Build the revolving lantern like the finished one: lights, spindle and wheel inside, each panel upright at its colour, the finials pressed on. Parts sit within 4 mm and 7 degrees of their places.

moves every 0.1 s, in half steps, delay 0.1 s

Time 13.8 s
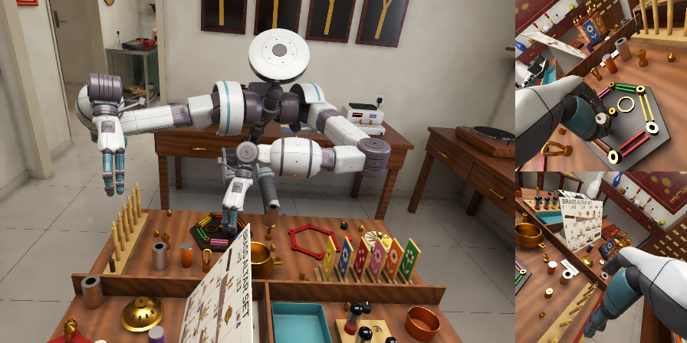C526 R410613456500600500529500404119t521486652i530630654m506630655e356618566 L492668484500600500514500599034t521466654i531412656m505412657e612608517

Lt500505499i499501499m501500499
R500502496t500501501i500499501m500498500 L500496500t500500499i499502499m500503499
R503506480500506500500t500505501i500495501m500495500 L500474500i500502499m500503499
R507512457500512500500t500508501i500492501m500492500 L502446500t500499500
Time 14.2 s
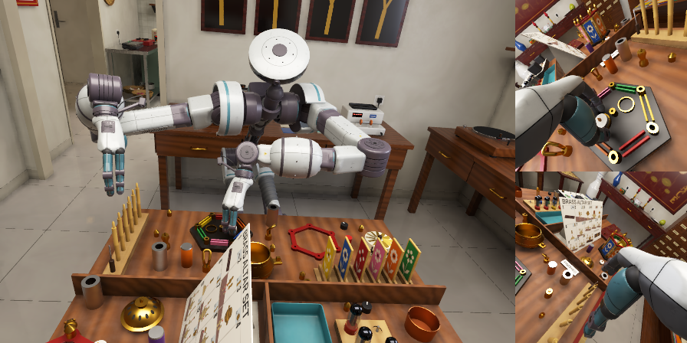C526 R410613456500600500528500404119t521487652i530629654m506629654e356617565 L492667484500600500514500599040t521472653i530412655m505412655e612607517

R514518435500520500500t500511501i500491500m500490500 L514428503i500501500e516456503
R517522419500528500500t500512501i500495499m500489500 L532424506e535450510
R518524407498536500500i500497498m500489500 L569428511500504500500e572456527
R517526399498542500500i500496499m500489500 L599438517502506500500e603466545
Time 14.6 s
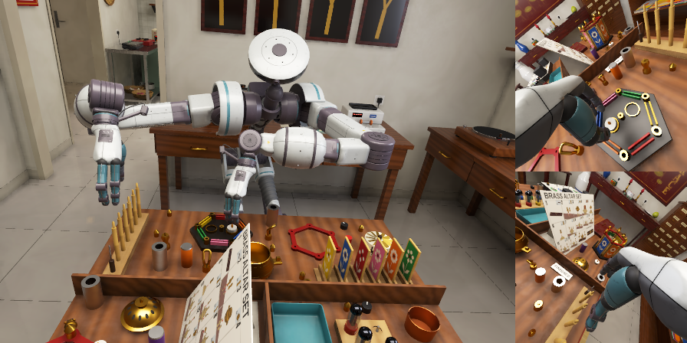C526 R413617442500600501513501401095t521501656i530616655m506617654e356601558 L496653485500600499514501599038t521471653i530413655m505413655e619599520

R521528396498546500500t500501498i500493499m500489500 L620446522502506500500e620472560
R521528394498550502500t500504499i500491500m500489500 L626452524502506500500e625476572
R521530394498552502500t500508500i500490500m500489500 L628454524500506500500e626480584
R521528392496554502500t500510500i500489500m500489500 L628454524500508500500e621480594
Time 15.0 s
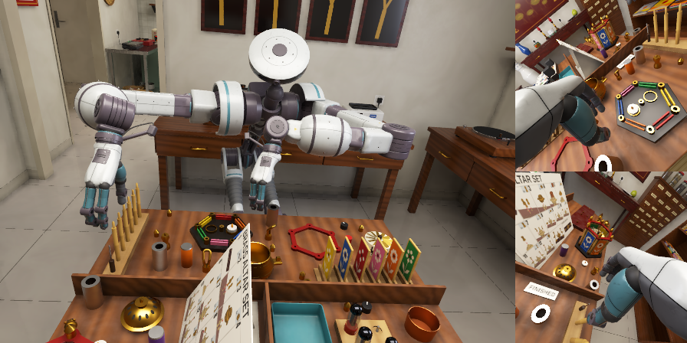C526 R417623421500600501480501402080t522505653i530608655m506603655e365575543 L520642490500600499519501598038t521471653i530413655m505413655e644593535

R521528392496556502500t500511500i500489500m500495500 L628454524502508500500e615482603
R519532394498556502500t500510500i500495500m500496500 L628454524502508500500e610486611
R521530392498552502500t500510500i500495500 L626454522502508500500e602486617
R521532394498550502500t500499500i500498500 L626454524502508500500e594490624
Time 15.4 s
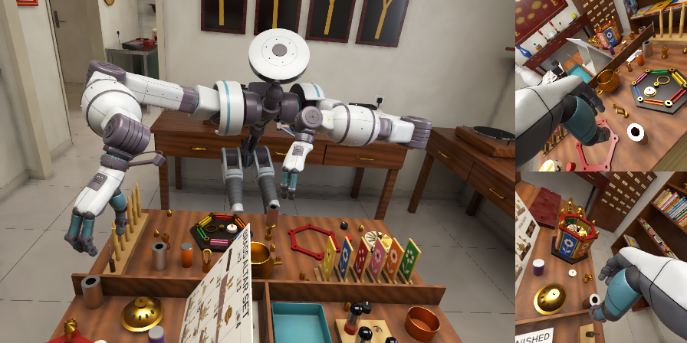C526 R421628400500600501445501417058t522518653i530597655m506595655e386559522 L546632496500600499525501597038t521471653i530413655m505413655e666590557

R521534398496546502500t500502499i500494499m500497499 L626454524502510500500e583490629
R518538405496542502500t500501500i500498500m500499500 L626454524502510500500
R516538417498534502500t500502500 L626454524500510500500
R513544431498526502500t500505500i500498500m500499500 L626454524500508500500
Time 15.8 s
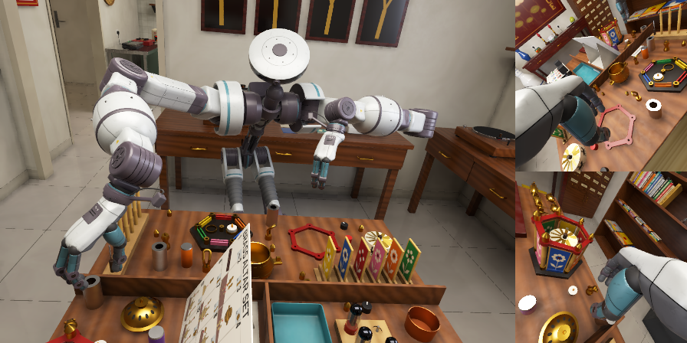C526 R425635380500600500422500437052t522520653i530592654m506592654e410559502 L571623501499600500531500595038t521471653i530413655m505413655e682590585

R509548453498518502500t500502500i500501500m500501500 L626452524502508500500e542498623
R504546474498512500500i500501500 L624452524502508498500e534494618
R499530492498506500500 L624454524502508498500e528500612
R500510498 L624452524500508500500e519502605
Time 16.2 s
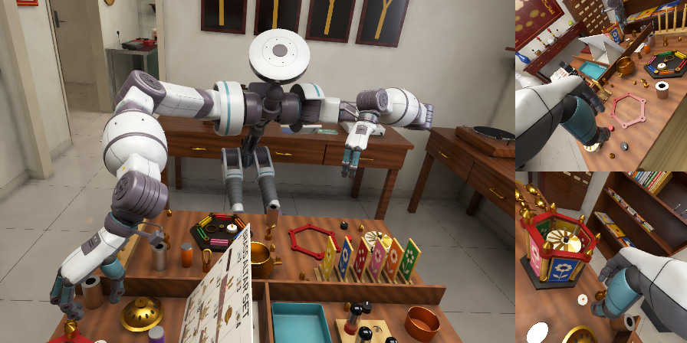C526 R427644371500600501415500447050t522523653i530593655m506593654e419564495 L597614507500600500537500593038t521471653i530413655m505413655e689590610

L626454524500508500500e512502593
L628454524500508500500
L626454522502508500500
L624456522502506498500
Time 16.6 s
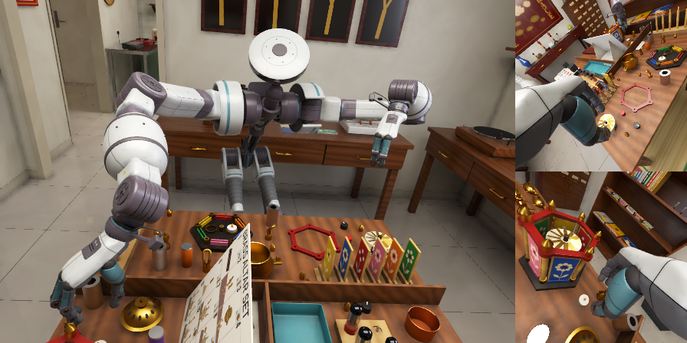C526 R427644371500600500415500447050t522523653i530593655m506593654e419565495 L623604513499600499543501591038t521471653i530413655m505413655e690591629

L618456520502504498500
L612460521502504498500
L593466518
L571476513502502498500
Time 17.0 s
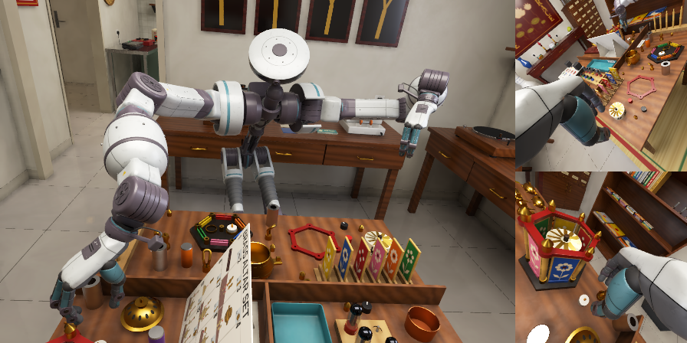C526 R427645371500600500415500447050t522523653i530593655m506593654e419565495 L647595518500600499546501589038t521471653i530413655m505413655e690592637

L538486505
hold
hold
L498502500500500500500
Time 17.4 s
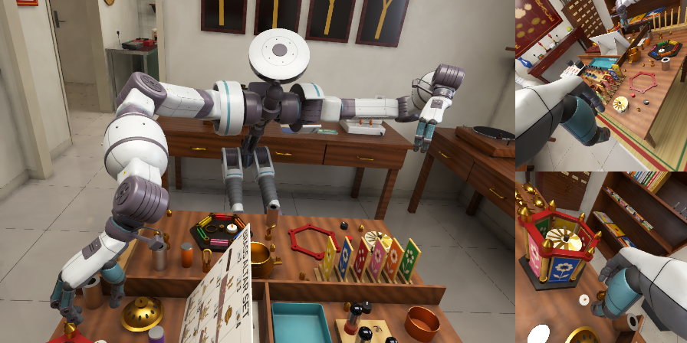C526 R427645371500600500415499447050t522523653i530593655m506593654e419564495 L654593519500600500546500589038t521471653i530413655m505413655e690591637

hold
hold
R500520500
R498538500
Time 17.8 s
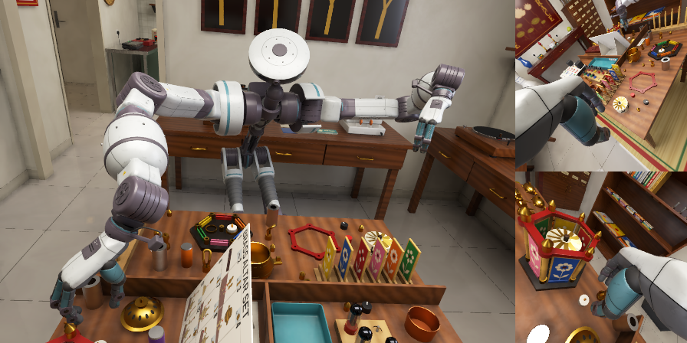C526 R427645371500600500415499447050t522523653i530593655m506593654e419565495 L654593520500600500546500589038t521471653i530413655m505413655e690592638

R496534500 L500500498
R498518498500502500500
R498520500
R498536500
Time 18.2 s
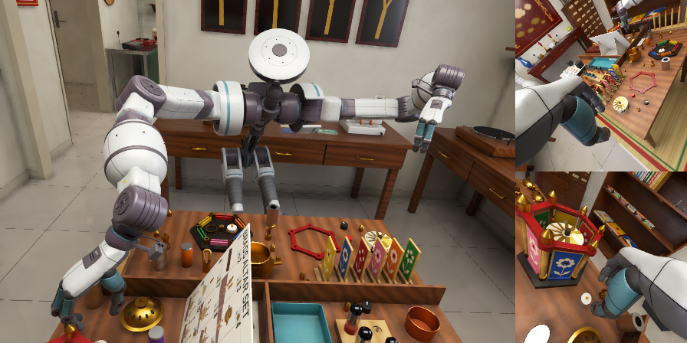C526 R426651371500600500415500448050t522523653i530593655m506593654e420567494 L653593519500600500546500589038t521471653i530413655m505413655e690592638

R496552500
R498556498
R498538500
R500512500
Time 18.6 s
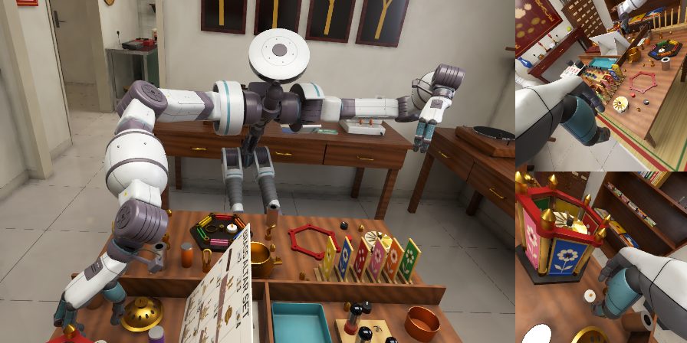C526 R426660371499600500415500448050t522523653i530593655m506593654e420572492 L653593519500600500546500589038t521471653i530413655m505413655e690592638

hold
hold
hold
R500502500
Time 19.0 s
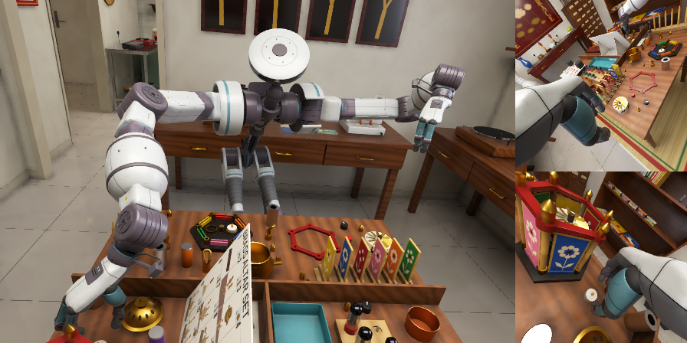C526 R426661371500600500415499448050t522523653i530593655m506593654e420572492 L654593519500600500546500589038t521471653i530413655m505413655e690592638

hold
hold
R504510496
R505522490498500502500
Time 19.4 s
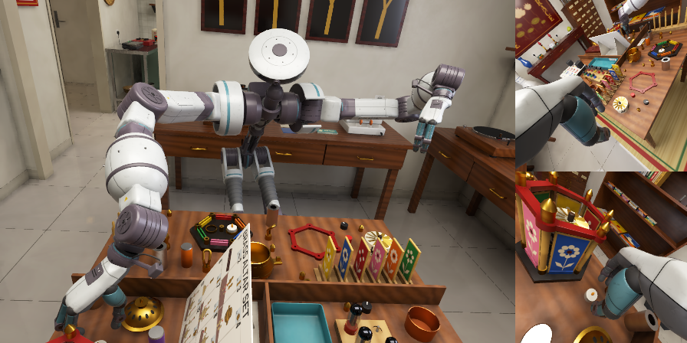C526 R426661371500600500415499448050t522523653i530593655m506593654e420572492 L654593519500600500546500589038t521471653i530413655m505413655e690592638

R505540490
R501546492
R502546498
R502534500
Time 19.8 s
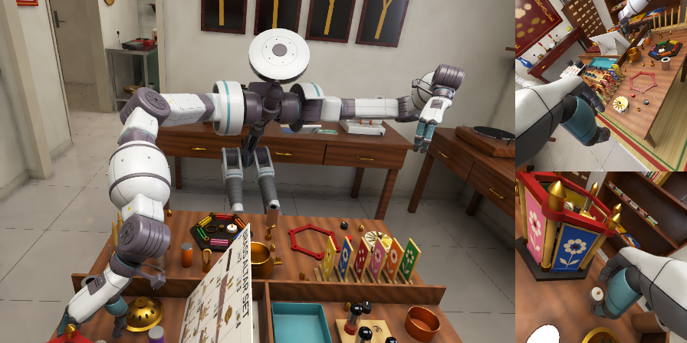C526 R427669369499600499415498448050t522523653i530593655m506593654e423577490 L654593519500600500546500589038t521471653i530413655m505413655e690592638

R500520500
hold
hold
hold
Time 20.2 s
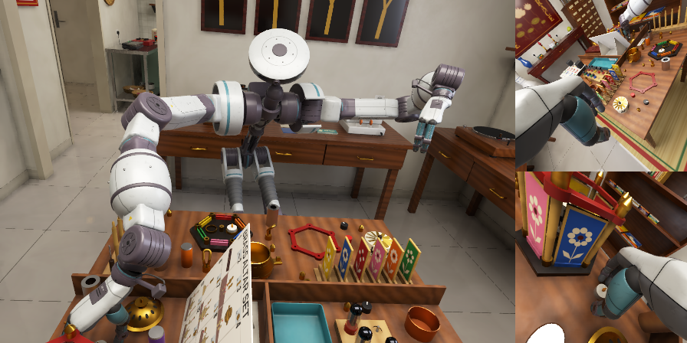C526 R427672369499600499415498448050t522523653i530593655m506593654e424578490 L654593519500600500546500589038t521471653i530413655m505413655e690592638

Rt500506501i501497501m499497501
Rt499505501i502497501
Rt499506500
Rt500507500i501497501m500497501
Rt501508500m500497501
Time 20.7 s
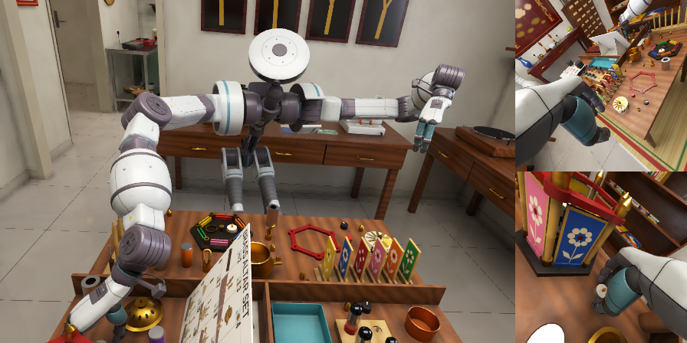C526 R427672369499600499415498448042t521528654i531590656m505591655e424578490 L654593519500600500546500589038t521471653i530413655m505413655e690592638

Rt501507499i500497500m500497500
Rt501507500i500496500m500496500
Rt501507500i500496500m500496500
Rt501506500i500497500m500496500
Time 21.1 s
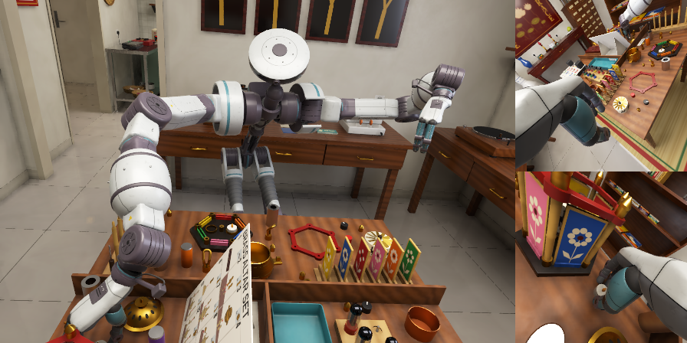C526 R427672369499600499415498448029t522537654i531586656m505587656e424578490 L654593519500600500546500589038t521471653i530413655m505413655e690592638

Rt500509499i499496500m500495499
Rt499509498i499495499
Rt499509498i499494499
R500496500t499509498
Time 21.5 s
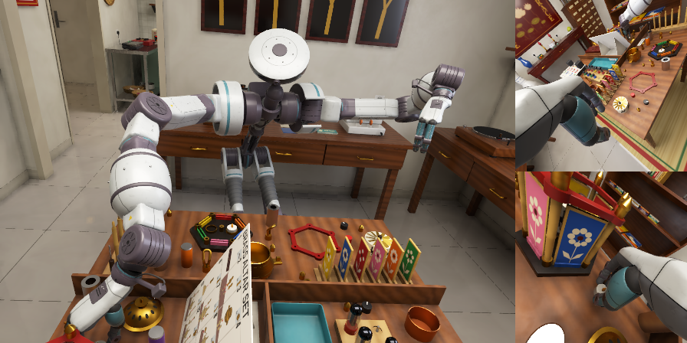C526 R427672369499600499415498448025t522540654i531584656m505586656e424578490 L654593519500600500546500589038t521471653i530413655m505413655e690592638

R500472500
R500440500
R500402500
R502380502
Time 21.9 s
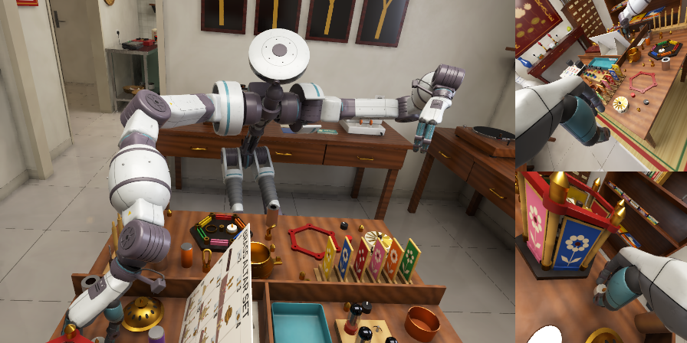C526 R427665369499600499415498448025t522540654i531584656m505586656e422573491 L653593519500600500546500589038t521471653i530413655m505413655e690592638

R502370502
R500378500
R498400500
R500426500
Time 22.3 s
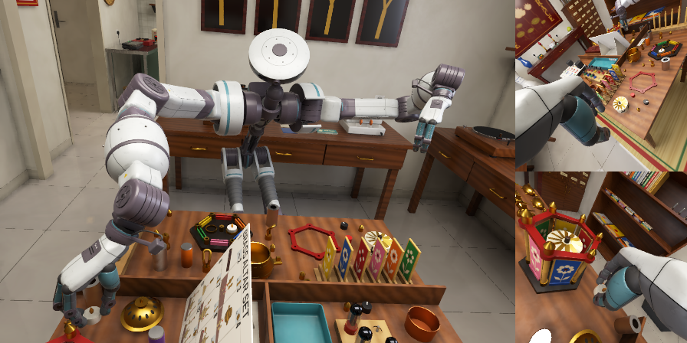C526 R427639370499600498415498448025t522540654i531584656m505586656e421562495 L654593519500600500546500589038t521471653i530413655m505413655e690592638

R502460500
R502484498
hold
hold
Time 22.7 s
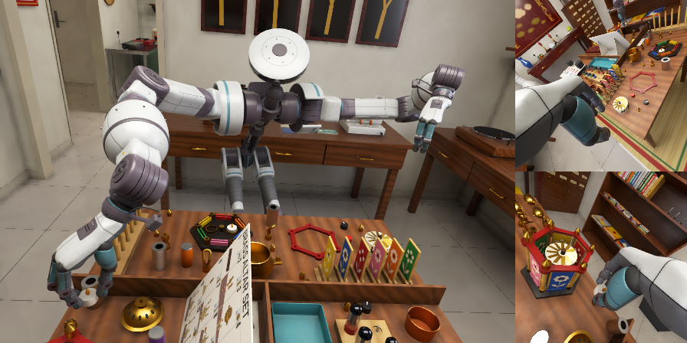C526 R427632370499600499415498448025t522540654i531584656m505586656e421560495 L654593519500600500546500589038t521471653i530413655m505413655e690592638

hold
hold
B500502497
B501506486
B502512471
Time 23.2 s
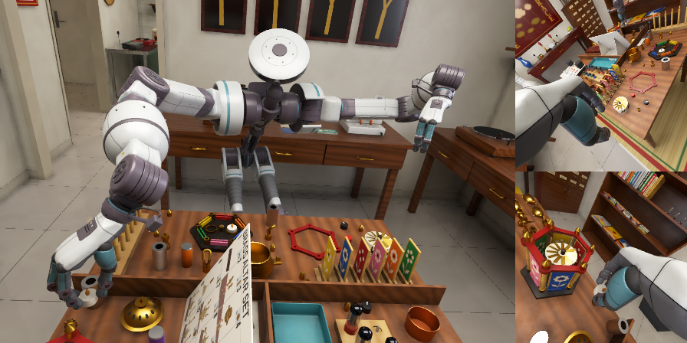C526 R426632370499600499414498448025t522540654i531584656m505586656e421560497 L653593519500600500547500588038t521471653i530413655m505413655e691592636

B503519455
B504525442
B505530432
B506533426
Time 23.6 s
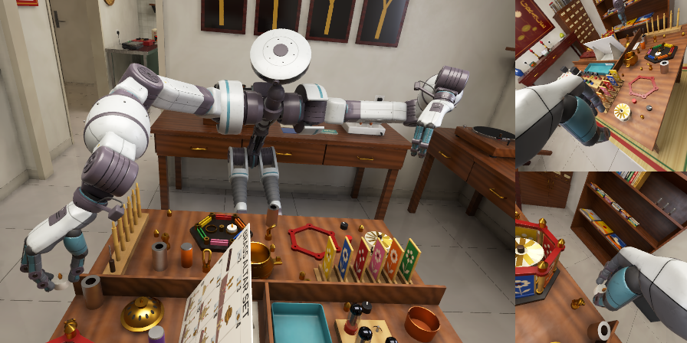C526 R399632385498600499408498460025t522540654i531584656m505586656e409560513 L644593502500600500558500581038t521471653i530413655m505413655e698592609

B506534424
B506533424
B505531428
B505527436
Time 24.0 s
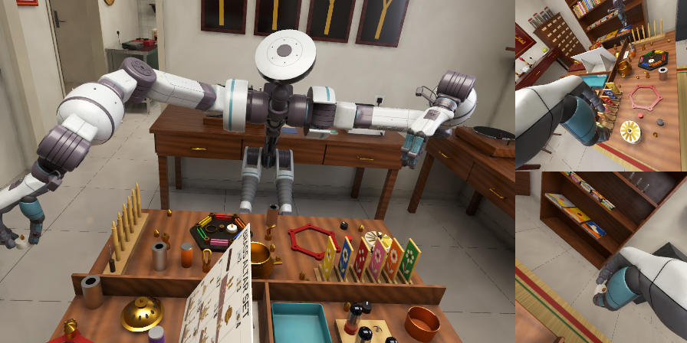C526 R361632416498600499402498481025t522540654i531584656m505586656e399560539 L626593478500600500574500567038t521471653i530413655m505413655e701592572

B504522447
R500500500 B503517460
B501511475
hold
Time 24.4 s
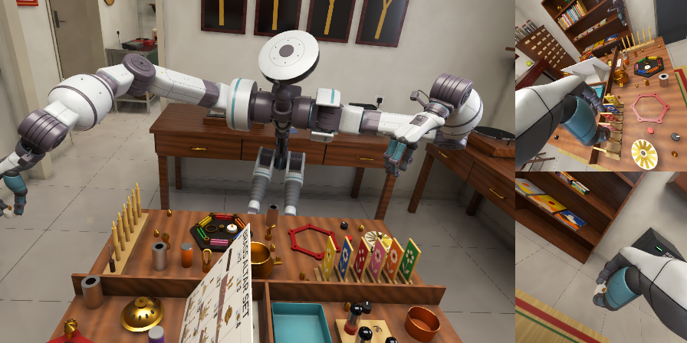C526 R340632441499600499400499495025t522540654i531584656m505586656e395560555 L611593464500600500583500556038t521471653i530413655m505413655e699592550

hold
hold
hold
hold
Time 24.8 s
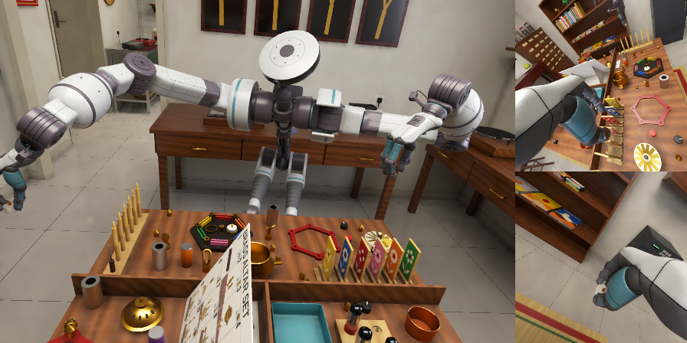C526 R339632443498600500400498496025t522540654i531584656m505586656e395560555 L610593464500600500583500555038t521471653i530413655m505413655e699592550

hold
hold
R512480505500496500500
R531462510500492500500
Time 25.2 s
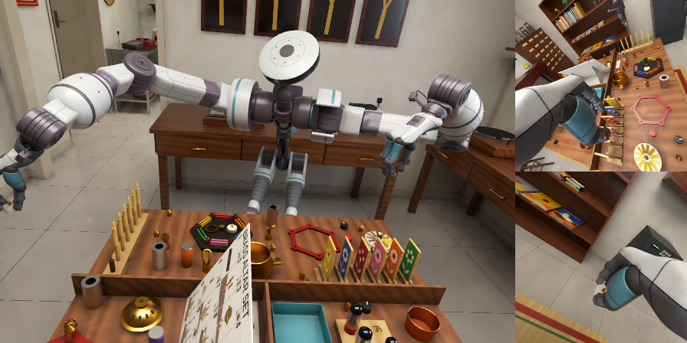C526 R340631443498600500400498495025t522540654i531584656m505586656e395559556 L610593464500600500583500555038t521471653i530413655m505413655e699592550

R567458520500484500500
R602470531500476500500
R625484538500468500500
R633494541502464498500
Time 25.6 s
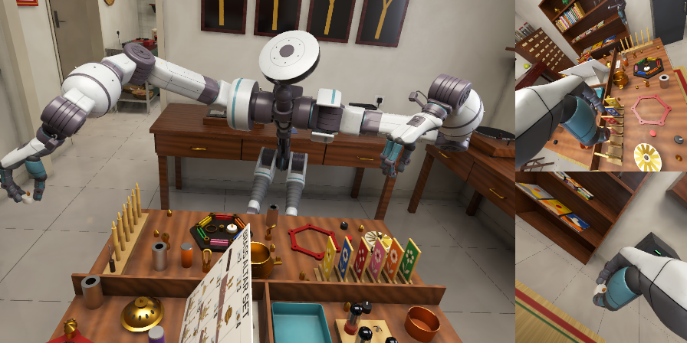C526 R358624448497600499402497479025t522540654i531584656m505586656e391550569 L610593464500600500583500555038t521471653i530413655m505413655e699592550

R637502541502460498500
R637504541502458498500
R637504541502456498500
R639502541502452496500
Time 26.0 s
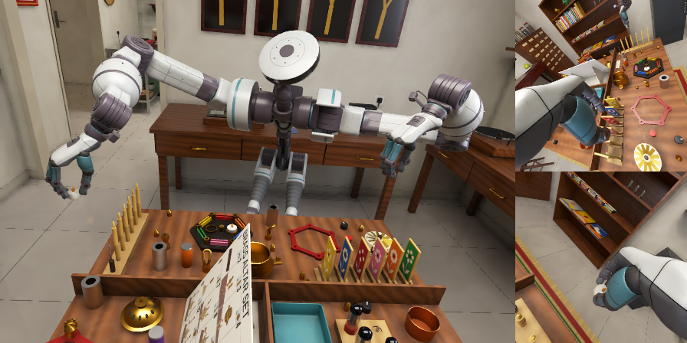C526 R385625457497600499412497452025t522540654i531584656m505586656e387547582 L610593464500600500583500555038t521471653i530413655m505413655e699592550

R639502541502450496500e481504547
R637502541502450496500e484508537
R637502541502450498500e490504529
R637502541502448498500e493502522
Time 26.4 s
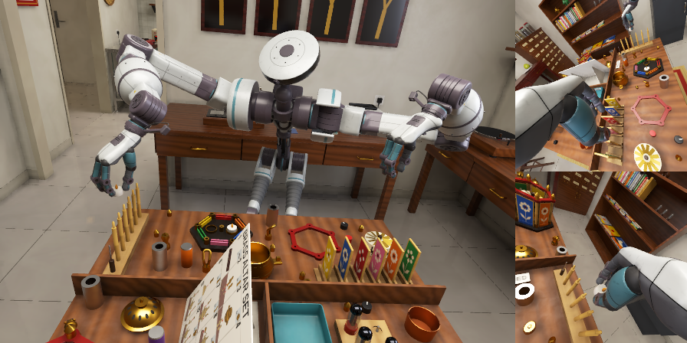C526 R413625466498600499434498425025t522540654i531584656m505586656e384547589 L610593464500600500583500555038t521471653i530413655m505413655e699592550

R639506541502448498500e495500514
R639510539502448496500e498500504
R637520539502450496500e503500492
R633532539502452498500e507500482
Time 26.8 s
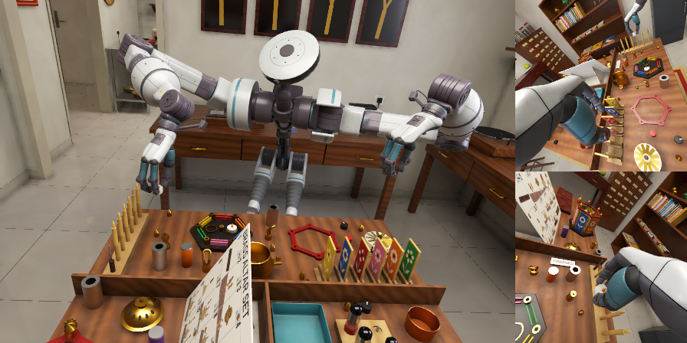C526 R441627475498600499464498407025t522540654i531584656m505586656e384546590 L610593464500600500583500555038t521471653i530413655m505413655e699591550

R629548535502454498500e508504469
R623564534502456498500
R606588531502460496500
R590604526502464496500
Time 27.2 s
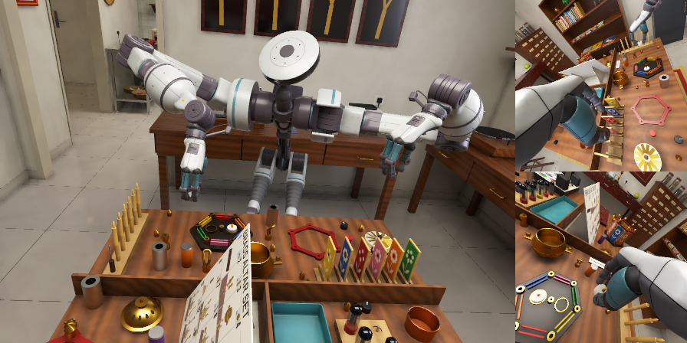C526 R466639482498600499494499400025t522540654i531584656m505586656e386547582 L610593464500600500583500555038t521471653i530413655m505413655e699592550

R561614518502470496500
R537612510500476498500e495558450
R516594505500484498500
R506568502500490498500
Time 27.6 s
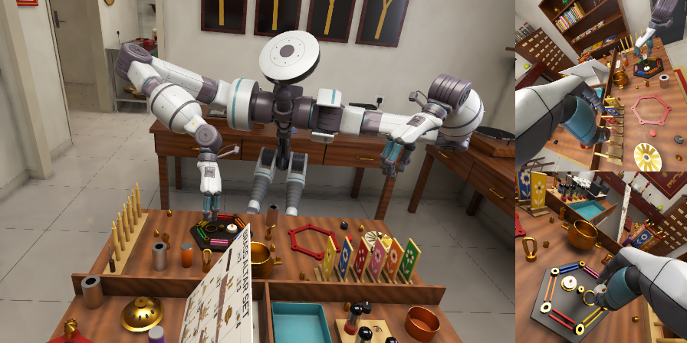C526 R475660485499600499511500401025t522540654i531584656m505586656e387556572 L610593464500600500583500555038t521471653i530413655m505413655e699591550

R502536500
R500514500
hold
hold
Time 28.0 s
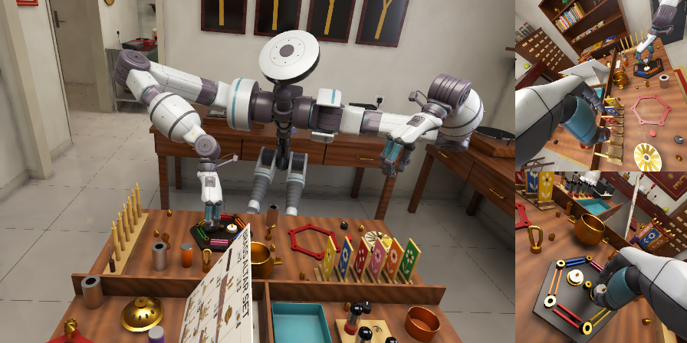C526 R475665485499600499513499401025t522540654i531584656m505586656e386559570 L610593464500600500583500555038t521471653i530413655m505413655e699591550

R500500500
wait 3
R502504502
R502508504
R500510502
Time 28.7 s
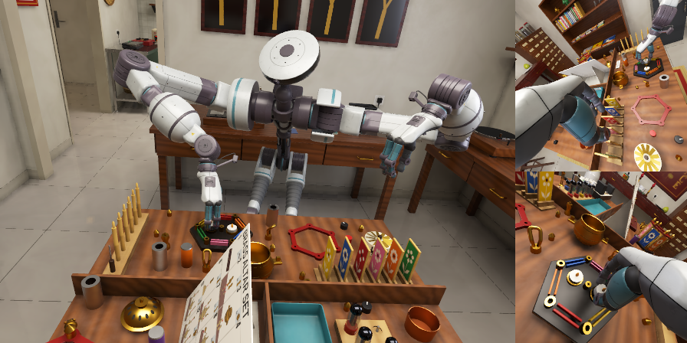C526 R475666485499600499513499401025t522540654i531584656m505586656e386560570 L610593464500600500583500555038t521471653i530413655m505413655e699591550

R500510500
R500510500
R500510500
R500498500
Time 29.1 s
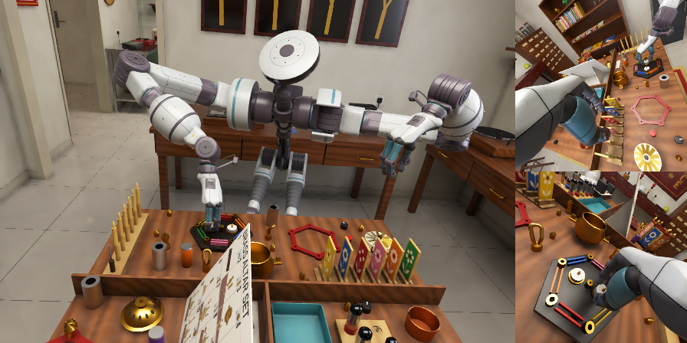C526 R475667486499600499513499401025t522540654i531584656m505586656e386561569 L610593464500600500583500555038t521471653i530413655m505413655e699591550

hold
R500492500
hold
hold
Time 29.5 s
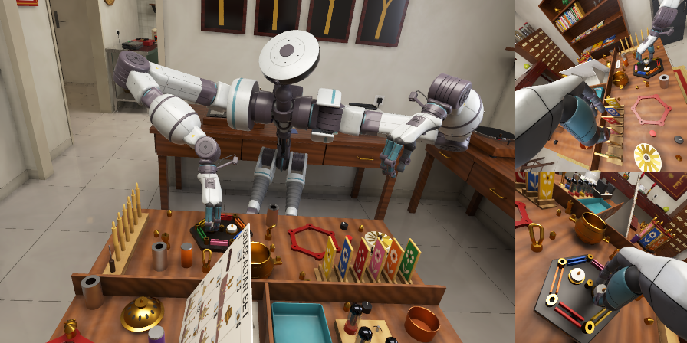C526 R475667486499600499513499401025t522540654i531584656m505586656e386560570 L610593464500600500583500555038t521471653i530413655m505413655e699591550

hold
R500496500
R500490500
R500490500
hold
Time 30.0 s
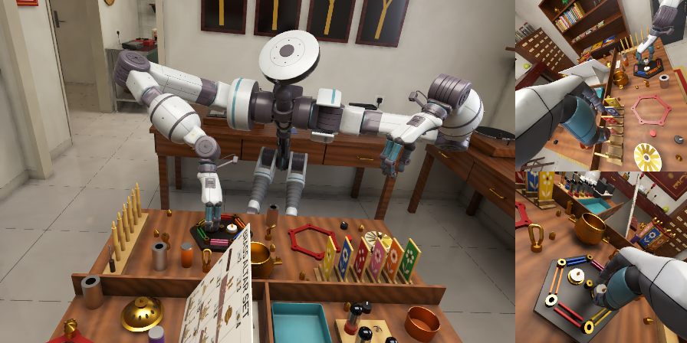C526 R475666485500600499513499401025t522540654i531584656m505586656e386559570 L610593464500600500583500555038t521471653i530413655m505413655e699591550

hold
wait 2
R500502500
R500504500502500500500
R500506500
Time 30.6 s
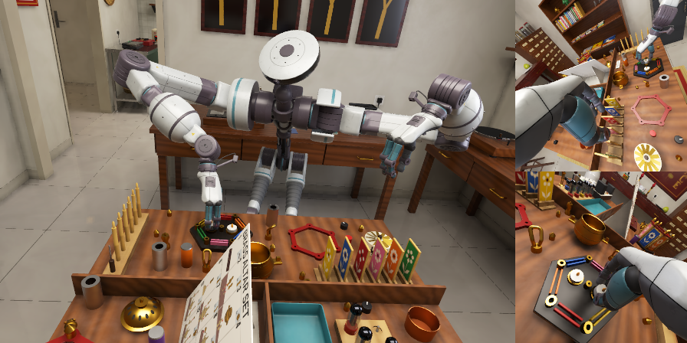C526 R475666486499600499513500401025t522540654i531584656m505586656e386559570 L610593464500600500583500555038t521471653i530413655m505413655e699591550

R500506500
R500510500
R500510500
R500510500
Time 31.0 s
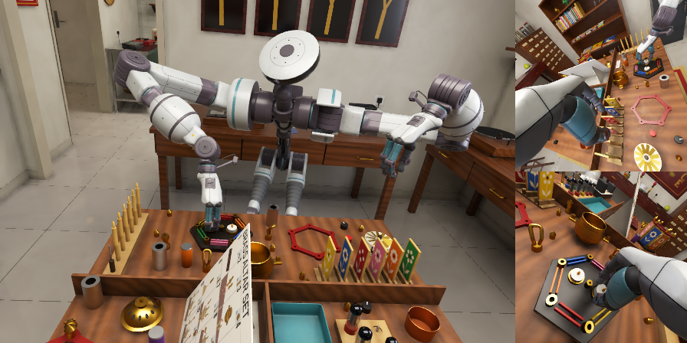C526 R475667486500600500513500401025t522540654i531584656m505586656e386560569 L610593464500600500583500555038t521471653i530413655m505413655e699591550

R500510500
R500508500
hold
R500500500
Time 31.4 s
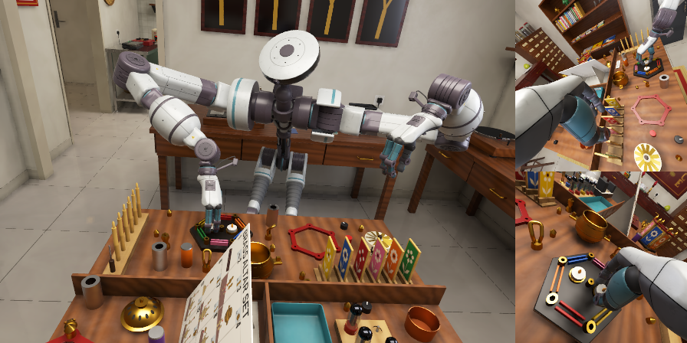C526 R475668486499600500513500401025t522540654i531584656m505586656e386561569 L610593464500600500583500555038t521471653i530413655m505413655e699591550

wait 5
R500500498t500505499i500498499m500498499
R500500496t500501500i500499500m500499500
R500498494t500499500i500501500m500501500
Ri500501500
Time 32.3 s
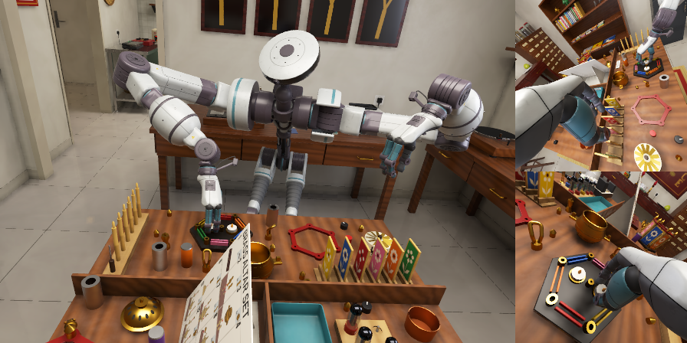C526 R475668485500600500513500401026t522538655i531584656m504586656e387560568 L610593464500600500583500555038t521471653i530413655m505413655e699591550

Rt500500499i500502500m500502500
R500500498t500500499i500502500m500502500
Rt500496500i500505500m500505500
Rt499490499i499505499m501506499
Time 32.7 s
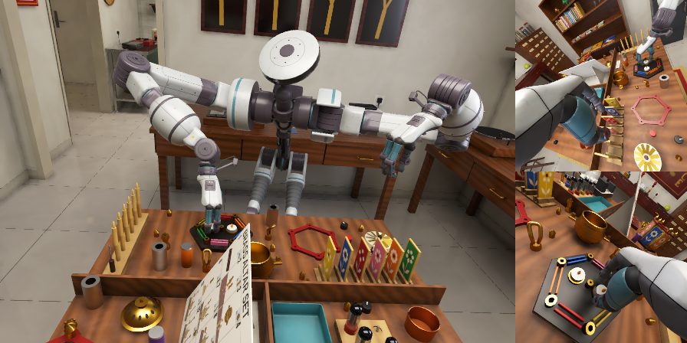C526 R475668485500600500513500401031t522536654i531586656m504588656e387560568 L610593464500600500583500555038t521471653i530413655m505413655e699591550

Rt499489499i499502499m501504499
Rt500495499i499499499m501500499
R500496500t500504499i500494499m501495499
R500474500t500506500m500493499
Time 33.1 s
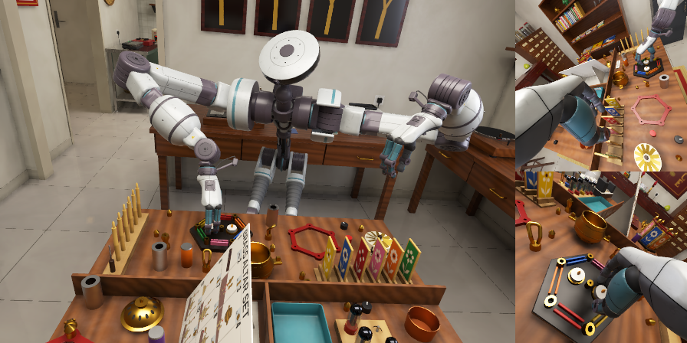C526 R475668485500600500513500401043t521527653i530588655m505592655e387560568 L610593464500600500583500555038t521471653i530413655m505413655e699591550

R500444500m500494499
R496408496500506502500t500499500i500499500m500499500
R489386489502514504500t500503499i500497499m500499499
R472380474502520506500t500501500i500499500m500499500
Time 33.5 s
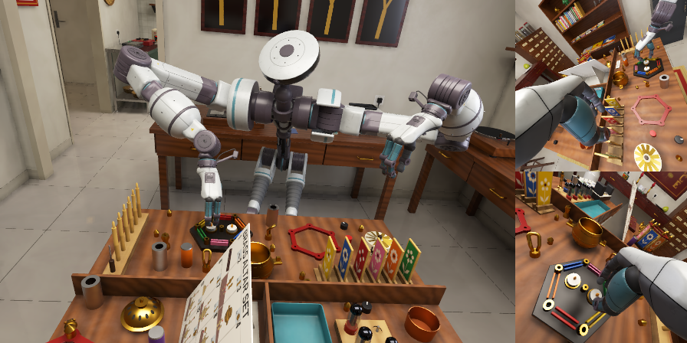C526 R474655484499600500510500401033t521531653i530584654m506586654e388550574 L610593464500600500583500555038t521471653i530413655m505413655e699591550

R455388457502526506500t500501500m500499500e520442525
R434408436503532508500t500503500i500499500m500499500e519456511
R419430423503534508500t501508498i500495499m500497499
R408452414503536510500t500499500i500501500m500501500
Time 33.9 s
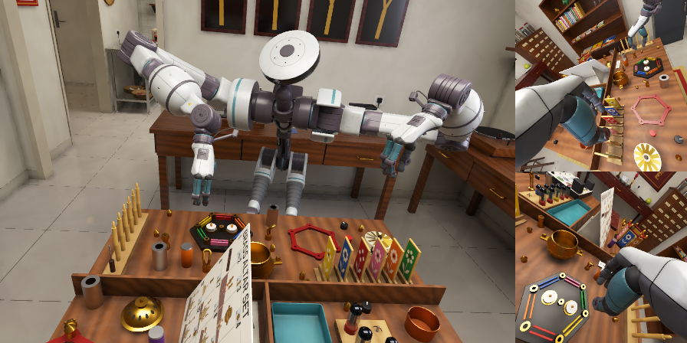C526 R464634474495600502491502400029t521534653i530582654m506585654e392540577 L610593464500600500583500555038t521471653i530413655m505413655e699592550

R404470410503538510500m500499501
R402484406503538512500e527500448
R400496406503538512500e516524441
R399502404501538512500e508548435
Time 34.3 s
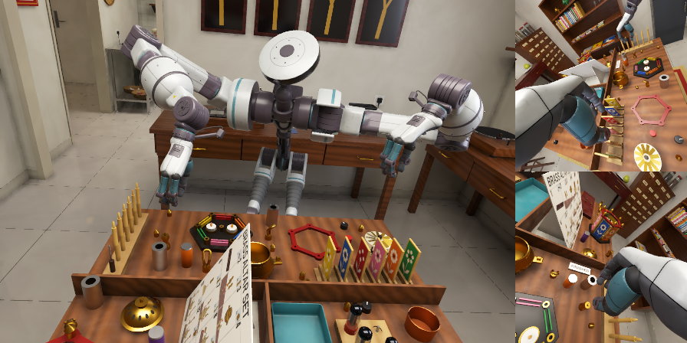C526 R445627456490599507465503406030t521533653i530583654m506584655e397540568 L610593464500600500583500555038t521471653i530413655m505413655e699591550

R398504407501538510500e510554433
R400512406501534510500e509564431
R404520410501530510500e519556429
R417544421501526510500e516566435
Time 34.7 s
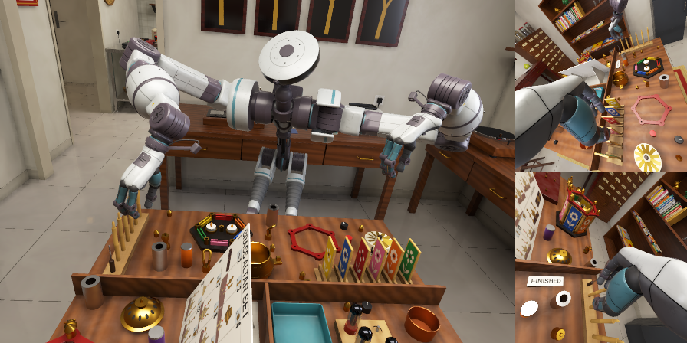C526 R425628437487599512443502418030t521533653i530583654m506584655e400551554 L610593464500600500583500555038t521471653i530413655m505413655e699591550

R434560438499520508500e516562441
R459572463498514506500e511552457
R481564481498508504500e502546474
R494542496498504504500e495532490
